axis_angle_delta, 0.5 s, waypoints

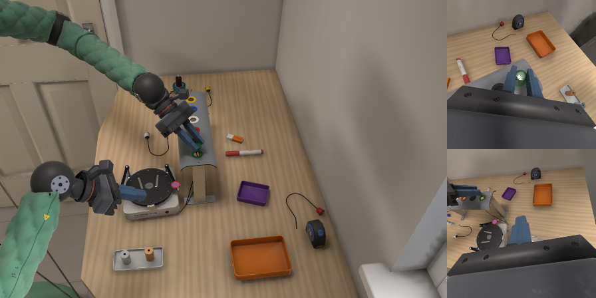R 568 -13 283, 75 29 -59, 36 -93 0, 0. L 699 225 221, 64 -44 -63, -56 -83 0, 20. Base. Camera 742 -652 1078, 3 71 -71, 100 -3 1

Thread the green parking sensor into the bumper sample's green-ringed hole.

right position: 0.0 0.0 0.0; rotation: -0.39 0.01 -0.92 0.1
left position: 0.0 -0.1 0.0; rotation: 0.70 -0.66 0.28 0.1; gripper: 0.0
base: 0.0 0.0 0.0
